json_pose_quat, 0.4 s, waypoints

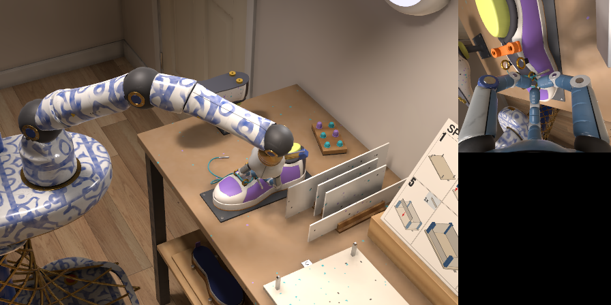R 541 -291 109, 14 50 -85, -64 -61 -46, 12, tips 0 -14 132, 12 7 132, -12 7 133. Base. Camera -128 -1460 1313, 34 69 -65, 90 -43 2
{"arm": {"position": [0.541, -0.291, 0.109], "rotation": [0.269, -0.898, 0.348, 0.027], "gripper": 0.012, "thumb": [0.000, -0.014, 0.132], "index": [0.012, 0.007, 0.132], "middle": [-0.012, 0.007, 0.133]}, "base": [0.000, 0.000, 0.000]}

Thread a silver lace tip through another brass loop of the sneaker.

{"arm": {"position": [0.545, -0.290, 0.056], "rotation": [0.326, -0.908, 0.262, 0.014], "index": [0.013, 0.007, 0.132], "middle": [-0.013, 0.007, 0.132]}}
